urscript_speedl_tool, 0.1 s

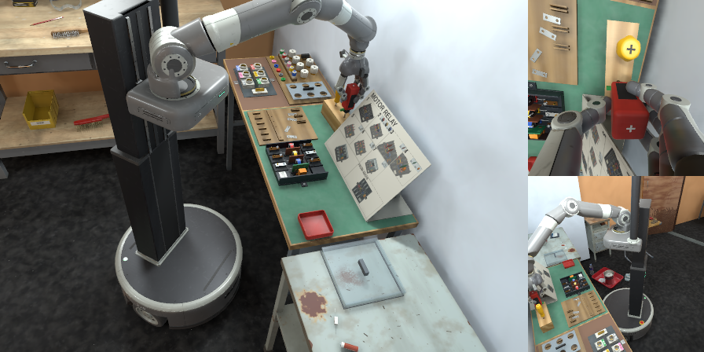R 425 891 1350, 7 100 0, 94 -6 34, 35, tips 0 -17 179, 30 24 181, 0 41 183, -30 20 179. Base. Camera 1081, 6 72 69, 100 -9 0

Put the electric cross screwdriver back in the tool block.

speedl(in_tool([-0.007, 0.007, 0.009, 0.00, 0.00, 0.00]), a=5)
rq_move(221)
set_thumb([0.000, 0.000, 0.000])
set_index([0.000, 0.000, 0.000])
set_middle([0.000, 0.000, 0.000])
set_ring([0.000, 0.000, 0.000])
set_base([0.000, 0.000, 0.00])
